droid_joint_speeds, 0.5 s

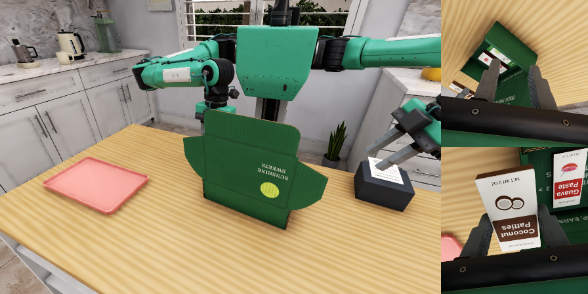R joints 80 29 -76 101 75 -99 77, 596 -89 136, 14 -2 -99, 12 99 0, 56. L joints 107 55 -107 83 128 -79 -44, 638 319 210, -6 -49 -87, 91 32 -25, 35. Torso joints 555. Base. Camera 1108 124 471, -79 -29 -53, -35 94 0

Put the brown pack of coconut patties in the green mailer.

[0.02, -0.63, -0.10, -0.64, -0.11, 0.09, 0.01, 0.52, 0.00, 0.00, 0.00, 0.01, 0.00, 0.00, 0.01, 0.68, -0.001, 0.000, 0.000, 0.000]
